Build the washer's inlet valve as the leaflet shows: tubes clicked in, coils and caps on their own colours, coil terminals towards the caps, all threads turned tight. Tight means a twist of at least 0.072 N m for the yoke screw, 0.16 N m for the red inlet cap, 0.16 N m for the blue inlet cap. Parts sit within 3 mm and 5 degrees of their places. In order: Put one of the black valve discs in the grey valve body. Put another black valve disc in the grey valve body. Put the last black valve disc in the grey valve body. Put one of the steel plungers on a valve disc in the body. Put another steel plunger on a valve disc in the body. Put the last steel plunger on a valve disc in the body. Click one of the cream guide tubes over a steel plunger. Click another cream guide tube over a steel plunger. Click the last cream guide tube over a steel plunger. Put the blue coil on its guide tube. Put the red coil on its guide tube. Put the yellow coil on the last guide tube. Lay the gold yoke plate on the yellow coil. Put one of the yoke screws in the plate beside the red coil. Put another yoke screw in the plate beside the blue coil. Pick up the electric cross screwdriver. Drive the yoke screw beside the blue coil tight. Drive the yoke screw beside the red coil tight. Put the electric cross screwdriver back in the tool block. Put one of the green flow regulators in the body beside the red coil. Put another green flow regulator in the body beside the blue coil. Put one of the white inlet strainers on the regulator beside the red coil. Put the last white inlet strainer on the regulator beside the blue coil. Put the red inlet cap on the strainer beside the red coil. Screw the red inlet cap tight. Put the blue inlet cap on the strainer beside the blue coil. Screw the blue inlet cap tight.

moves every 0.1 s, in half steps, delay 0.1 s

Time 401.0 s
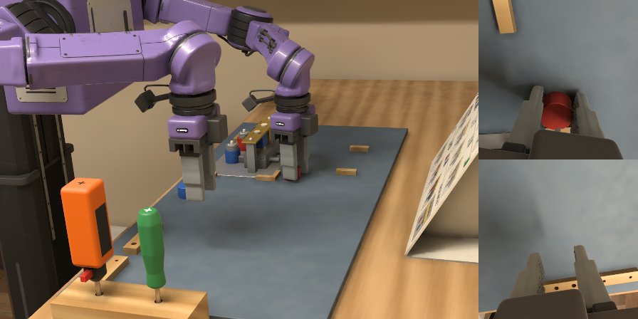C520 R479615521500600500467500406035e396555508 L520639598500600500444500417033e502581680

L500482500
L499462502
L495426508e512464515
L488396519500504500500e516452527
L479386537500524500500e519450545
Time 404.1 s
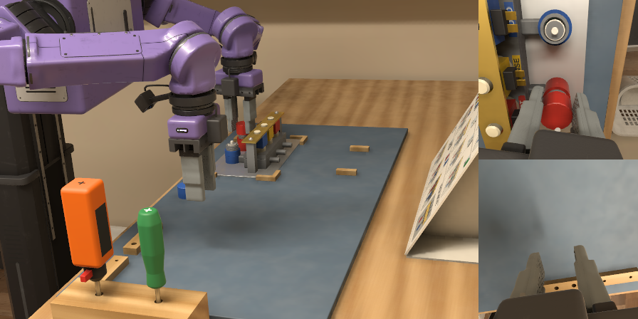C520 R478615521500600500467500406035e396555508 L494630643500600500414500551033e495591726

hold
hold
L498502503500550500500e492516497
L494502506500600500500e485528498
L494500510500642500500e479536499
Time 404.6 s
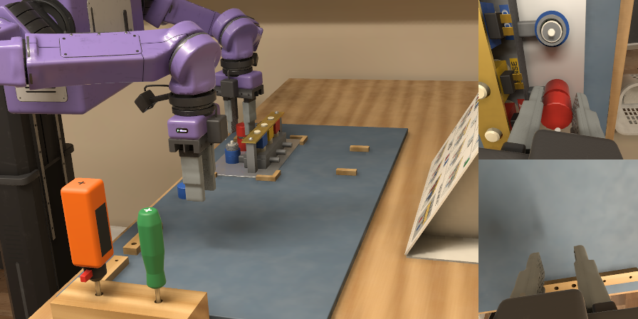C520 R478615521500600500467500406035e396555508 L494630644500600500425500567033e495593726

L495500511500658500500e478534501
L497500512500662500500e484520506
L501500513500662500500e490508508
L504500512500662500500e494504510
L507500511500662500500e495498511
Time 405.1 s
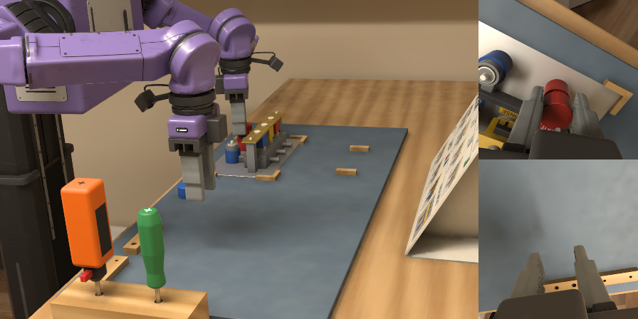C520 R478615521500600500467500406035e396555508 L493630646500600500525500597033e491597727

L508500510500662500500e496496510
L509500508500654500500e499494509
L508500505500614500500
L504500500500558500510
L499500497500476500507
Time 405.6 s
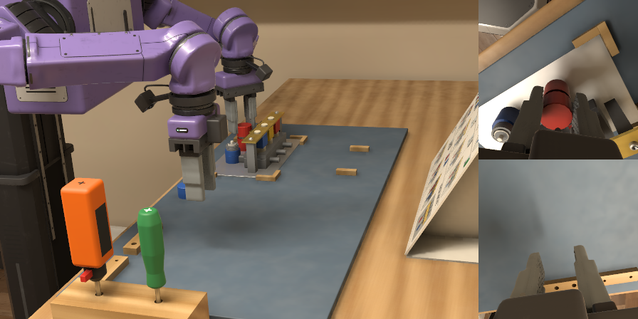C520 R479615521500600500467500406035e396555508 L494630648500600500592500539043e491596729

L494500494500408500500e513476501
L493500493500362500500e518468502
L491500492500344500500e517468499
L494500491500340500500e518468497
L496500488500338500500e519468496
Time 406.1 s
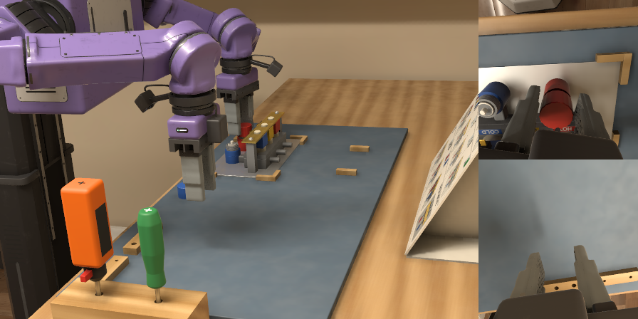C520 R479615521500600500467500406035e396555508 L493631646500600500535500594040e494591729

L500500488500338500500e519468493
L503498488500338500500e520466491
L505498489500338500500e518466490
L506498490500346500500e516470494
L504500493500388500500
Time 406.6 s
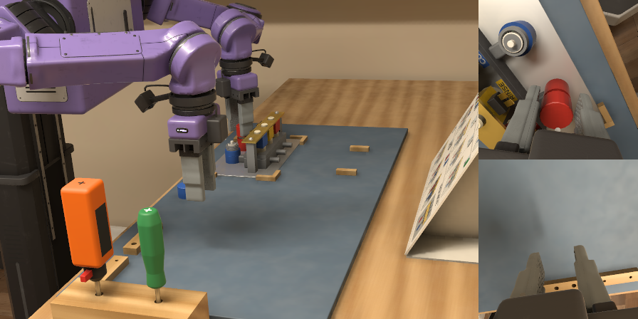C520 R479615521500600500467500406035e396555508 L494630644500600500432500573040e498584727

L504500498500444500460
L499500502500526500500
L496500507500592500500e491518504
L494500510500638500500e486528508
L495500511500656500500e482534505
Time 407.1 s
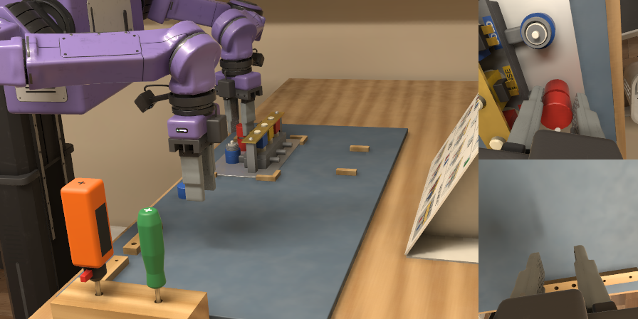C520 R478615521500600500467500406035e396555508 L493630644500600500441500581033e497585727

L497500512500662500500e481534507
L501500513500662500500e480534509
L504500512500662500500e480534506
L505498510500662500500e480534506
L508498510500662500500e480534502
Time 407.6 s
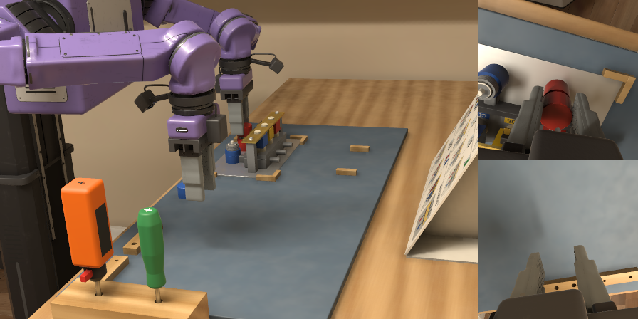C520 R478615521500600500467500406035e396555508 L493631646500600500536500593033e494590729

L509498508500654500500e482530498
L507498504500614500500e486524496
hold
hold
hold
